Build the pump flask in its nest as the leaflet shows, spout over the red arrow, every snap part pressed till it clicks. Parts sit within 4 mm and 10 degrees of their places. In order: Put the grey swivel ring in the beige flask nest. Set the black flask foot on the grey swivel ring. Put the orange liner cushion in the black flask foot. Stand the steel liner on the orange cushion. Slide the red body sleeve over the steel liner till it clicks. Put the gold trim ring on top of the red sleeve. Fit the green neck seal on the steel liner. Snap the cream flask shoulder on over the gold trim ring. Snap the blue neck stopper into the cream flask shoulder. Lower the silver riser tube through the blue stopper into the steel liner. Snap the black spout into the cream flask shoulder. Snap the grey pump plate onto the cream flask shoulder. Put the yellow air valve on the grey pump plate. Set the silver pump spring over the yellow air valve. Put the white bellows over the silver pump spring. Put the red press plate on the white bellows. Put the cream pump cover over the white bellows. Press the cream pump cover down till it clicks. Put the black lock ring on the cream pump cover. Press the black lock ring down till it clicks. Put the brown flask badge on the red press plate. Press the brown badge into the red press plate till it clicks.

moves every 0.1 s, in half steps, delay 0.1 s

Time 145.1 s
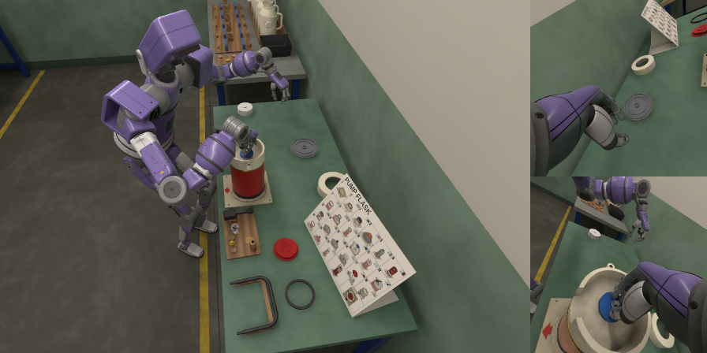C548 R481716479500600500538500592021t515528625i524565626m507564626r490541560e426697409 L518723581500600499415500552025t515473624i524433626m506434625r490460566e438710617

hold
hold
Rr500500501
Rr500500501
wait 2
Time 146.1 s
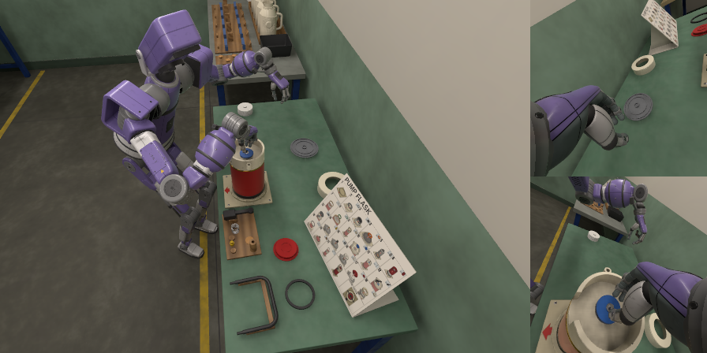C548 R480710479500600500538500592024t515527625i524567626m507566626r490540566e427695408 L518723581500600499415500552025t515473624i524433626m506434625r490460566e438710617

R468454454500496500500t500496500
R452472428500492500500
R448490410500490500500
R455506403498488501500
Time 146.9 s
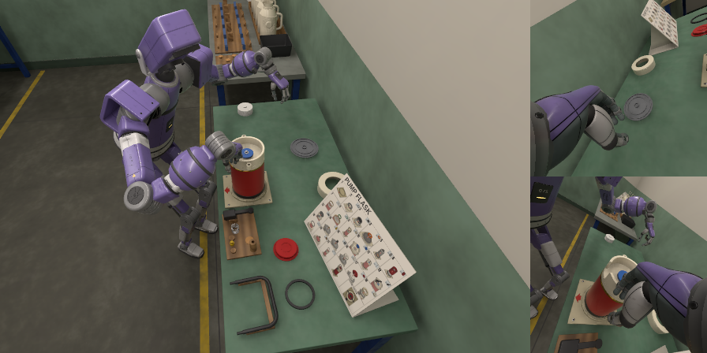C548 R468709447500600500524500597034t515522625i524571626m507571626r490540566e405689395 L518723581500600499415500552025t515473624i524433626m506434625r490460566e437710617

R517600456500478500500
R517602470498476501500
R517606482497474499500
R514608489499470498500
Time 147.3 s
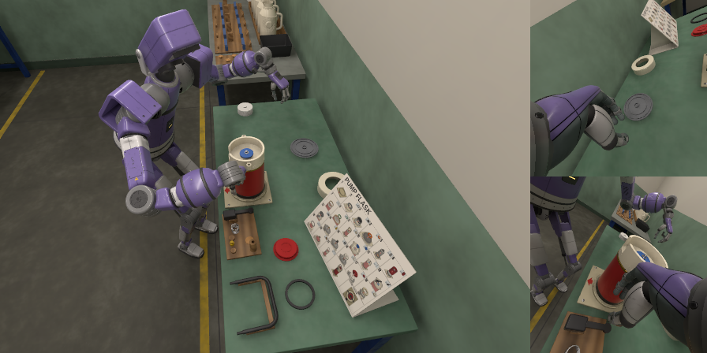C548 R471731438499600500507500600034t515522625i524571626m507571626r490540566e403696397 L518723581500600499415500552025t515473624i524433626m506434625r490460566e437710617

R509604492499470498500e523528521
R505602497500470500500
R503580498499480498500
R500556500499490498500
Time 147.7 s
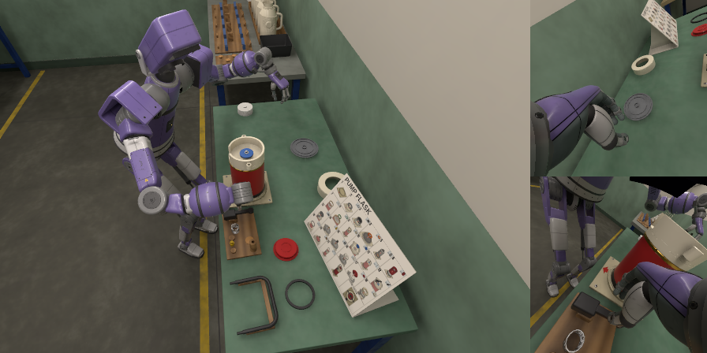C548 R473753437499600501485499599034t515522625i524571626m507571626r490540566e408703403 L518723581500600499415500552025t515473624i524433626m506434625r490460566e438710617

R500530500
hold
hold
hold
hold
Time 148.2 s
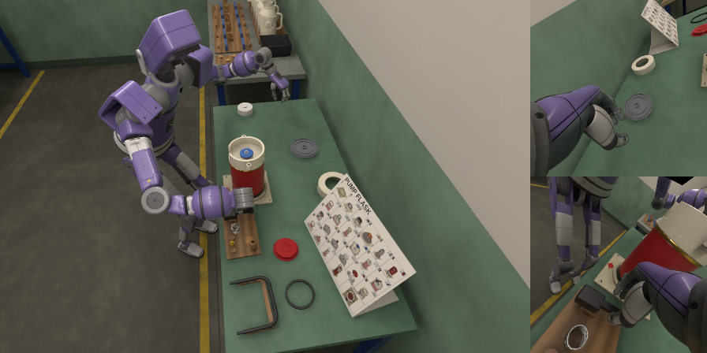C548 R473759437500600500482500598034t515522625i524571626m507571626r490540566e409706405 L518723581500600499415500552025t515473624i524433626m506434625r490460566e438710617

R500514500
R502528499498500501500
R503534501
R501530502
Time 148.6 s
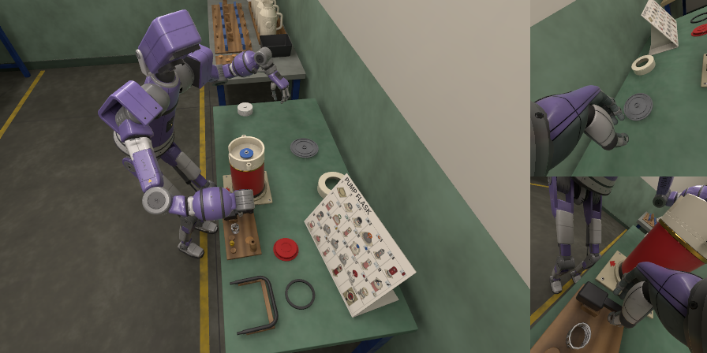C548 R473763437500600499482501598034t515522625i524571626m507571626r490540566e410707406 L518723581500600499415500552025t515473624i524433626m506434625r490460566e438710617

R500520500
hold
hold
Rt500505500i500495500m500496500
Rt500507500i500493500m500494500
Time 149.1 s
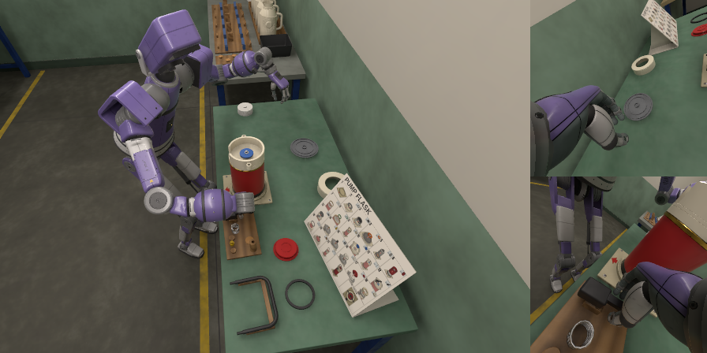C548 R473766437500600499482501598034t515522625i524571626m507571626r490540566e410708407 L518723581500600499415500552025t515473624i524433626m506434625r490460566e438710617

Ri500493500m500494500
Rt500506500i500493500m500494500
Rt500505500i500493500m500494500
Rt500505499i500493499m500494499
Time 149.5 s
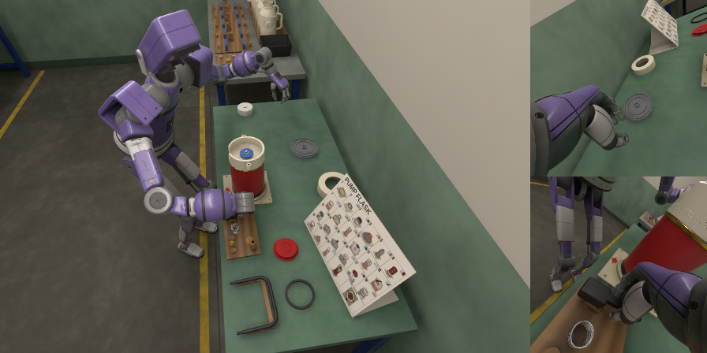C548 R473766437500600499482501598019t515530625i524563626m507564626r490540566e410708407 L518723581500600499415500552025t515473624i524433626m506434625r490460566e438710617

Rt500505499i500494499m500494499
Rt500502499i500497499m500498499
Rt501508498i499496499m499497499r500500499
Rt502514496i498494498m499495498r500500497
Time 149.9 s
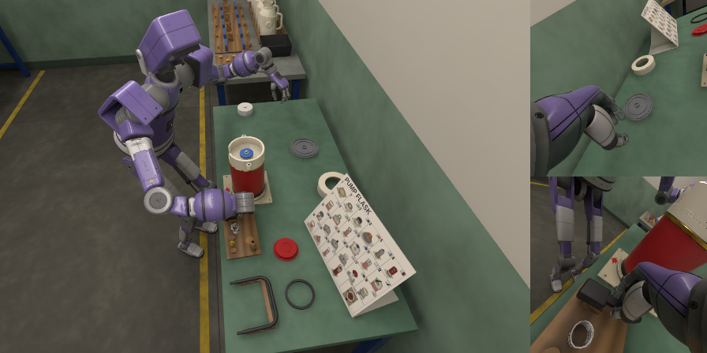C548 R473766437500600499482501598013t515531625i524559626m507559626r490540566e410708407 L518723581500600499415500552025t515473624i524433626m506434625r490460566e438710617

Rt502517495i498492497m499494497
Rm500493497r500500497
Ri499491497r500500497
hold
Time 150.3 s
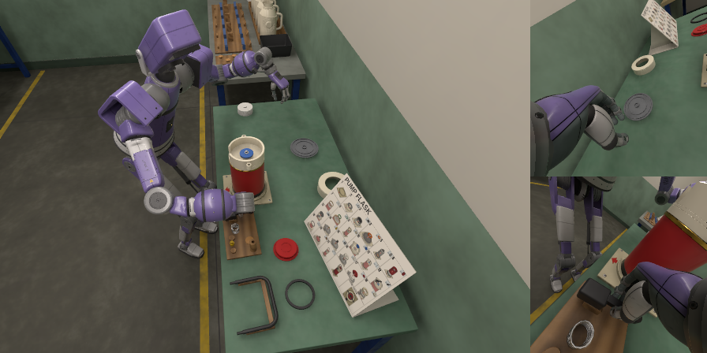C548 R473766437500600499482501598011t515533624i524558626m506559625r490540563e410708407 L518723581500600499415500552025t515473624i524433626m506434625r490460566e438710617

Rr500500497
hold
Rr500501497
R500496500
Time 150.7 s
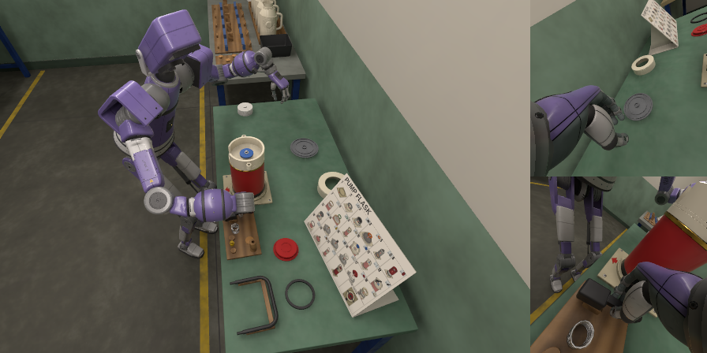C548 R473766437500600499482501598011t515532624i524558626m507559625r490540559e410708407 L518723581500600499415500552025t515473624i524433626m506434625r490460566e438710617

R500480500
R500460500r500501499
R495442503500508500500
R493428507500518500500
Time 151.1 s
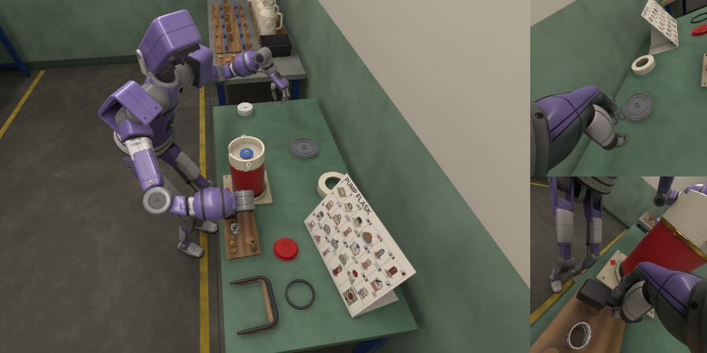C548 R473762437500600499482501598011t515532624i524558626m507559625r490541557e410707406 L518723581500600499415500552025t515473624i524433626m506434625r490460566e438710617

R487414513501524502500r500501499
R484404520501524502500e473466472
R484402524500522500500
R484404527500518500500
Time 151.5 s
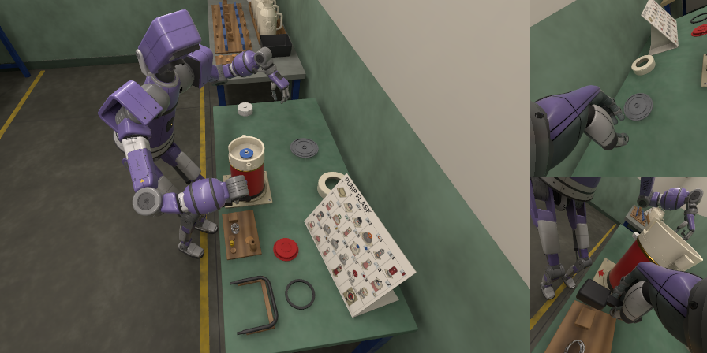C548 R470743440500600499498501600011t515532624i524558626m507559625r490543556e404701400 L518723581500600499415500552025t515473624i524433626m506434625r490460566e438710617

R484404531503514501500
R485404536503510501500
R489408542
R492410548
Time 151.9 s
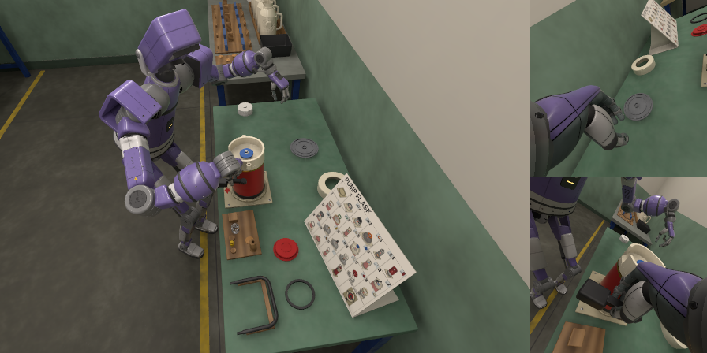C548 R467722446500600499509501600011t515532624i524558626m507559625r490543556e403695397 L518723581500600499415500552025t515473624i524433626m506434625r490460566e437710617

R495414555501496502500
R499418565501490502500
R505434579500486500500e577476524
R512454587500482500500e582480536
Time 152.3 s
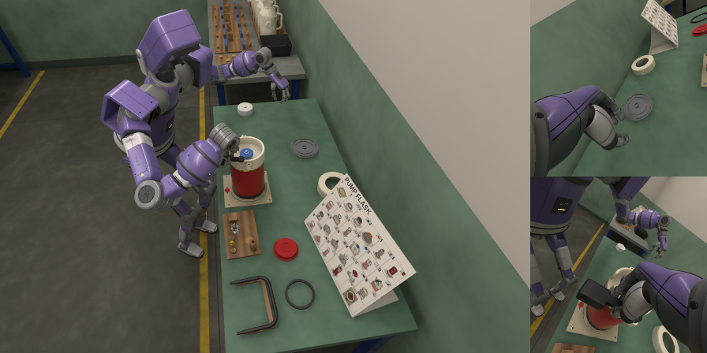C548 R466701461500600499505501600011t515532624i524558626m507559625r490543556e419688400 L518723581500600499415500552025t515473624i524433626m506434625r490460566e437710617

R518488581501478502500
R520518573501478502500
R513540544502486499500
R504548514
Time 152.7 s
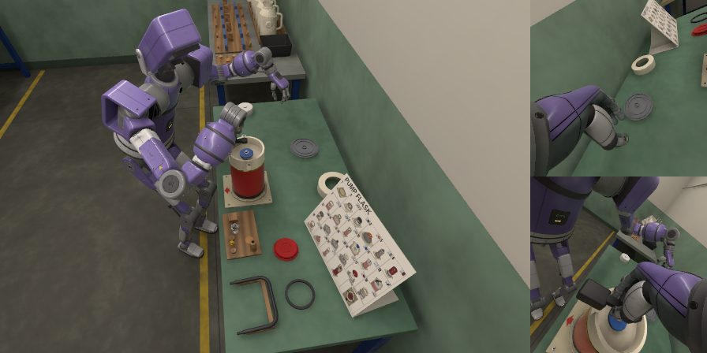C548 R469700476499600499491501600011t515532624i524558626m507559625r490543556e430688408 L518723581500600500415500552025t515473624i524433626m506434625r490460566e437710617

R500550500
R501544497
R500528500
hold
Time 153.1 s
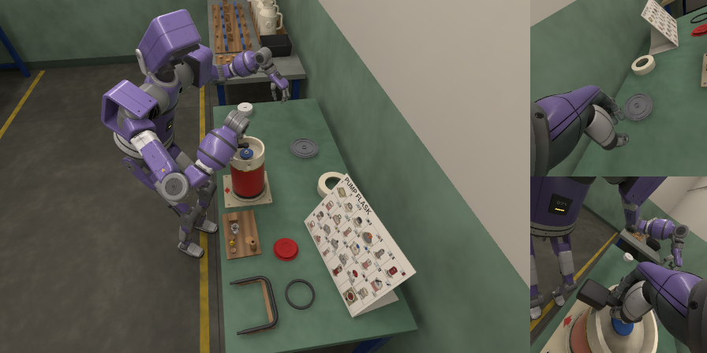C548 R469710478500600500489500599011t515532624i524558626m507559625r490543556e428694409 L518723581500600499415500552025t515473624i524433626m506434625r490460566e437710617

hold
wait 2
R500502500
R500506500498500501500
R500510500499502503500
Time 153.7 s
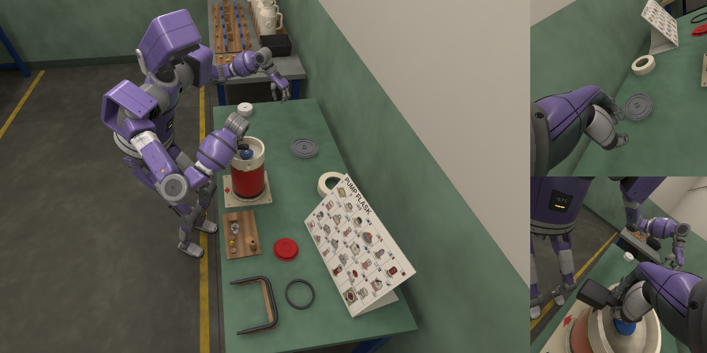C548 R469711478500600500489500599011t515532624i524558626m507559625r490543556e428695409 L518723581500600499415500552025t515473624i524433626m506434625r490460566e437710617

R503510501499502503500
R502510499
R500510500
R498512501
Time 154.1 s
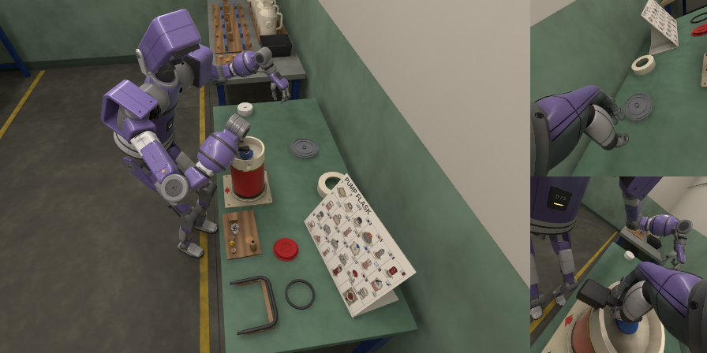C548 R469713478498600499490501600011t515532624i524558626m507559625r490543556e428696409 L518723581500600499415500552025t515473624i524433626m506434625r490460566e437710617

R498512501
R500510500t503516495
R502510499
R500512500
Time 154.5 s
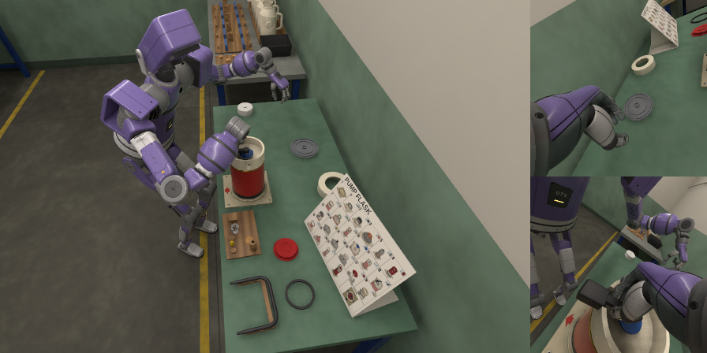C548 R469716478498600499490501599011t515532624i524558626m507559625r490543556e427697410 L518723581500600499415500552025t515473624i524433626m506434625r490460566e437710617

R500512500
R500512500
R500512500499500503500
hold
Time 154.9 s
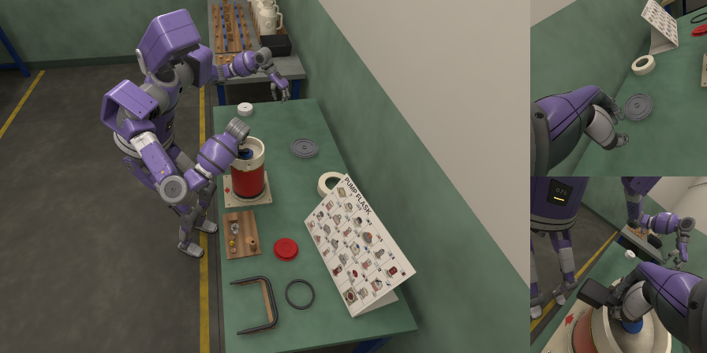C548 R469717478499600499490501600011t515532624i524558626m507559625r490543556e426697410 L518723581500600499415500552025t515473624i524433626m506434625r490460566e437710617

R500500500500500500500
hold
hold
hold
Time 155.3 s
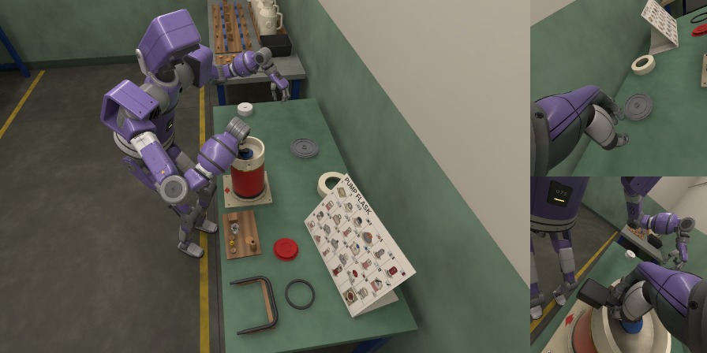C548 R469717478498600499490501599011t515532624i524558626m507559625r490543556e427697410 L518723581500600499415500552025t515473624i524433626m506434625r490460566e437710617

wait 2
Rt502510497i499495498m499496498
R500500500t500502500i500499500m500499500
Rt500499500i500501500m500501500
R500498500t500499500i500502500m500502500
Rt500498500i500502500m500502500
R500498500t500498500i500503500m500503500
R500498500t500497500i500503500m500503500
Rt500499500i500504500r500499504
Rt500501500i499502500r500498506
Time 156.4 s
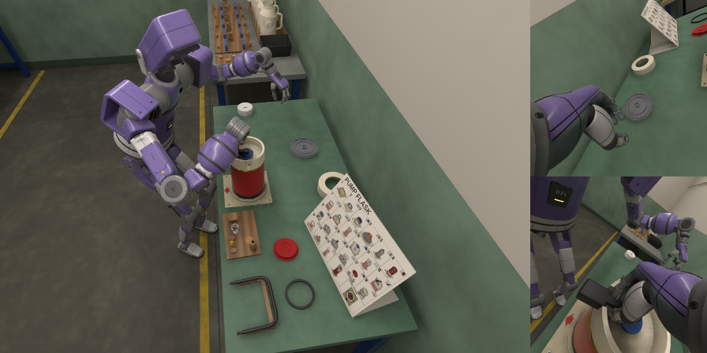C548 R469716478498600499490501600019t515528625i524562626m507563626r490543556e427697410 L518723581500600499415500552025t515473624i524433626m506434625r490460566e437710617

Rr500498506
Rr500499504
Rr500499503 Lt500504501i500494501m500504498
Rr500500503 Lt500516502i498482502m499516486
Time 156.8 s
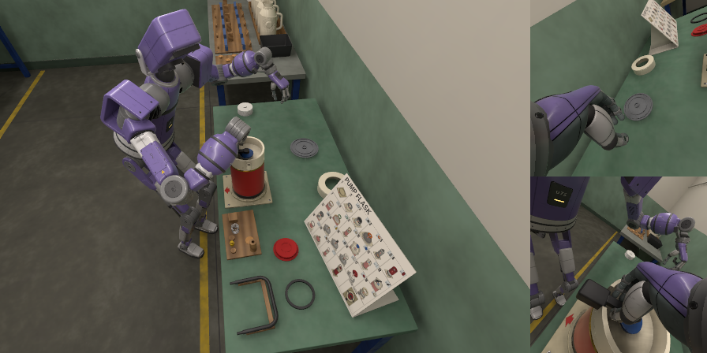C548 R469716478498600499490501600020t515529625i524564626m507564626r490541563e427697410 L518723581500600499415500552025t515473624i524433626m506434625r490460566e437710617

Lt500529501i497470501m499521470
Lt500532498i493472498m500516459
Rr500500501 Lt500523497i494480496m501507470
Lt500512497i495491497m501500483
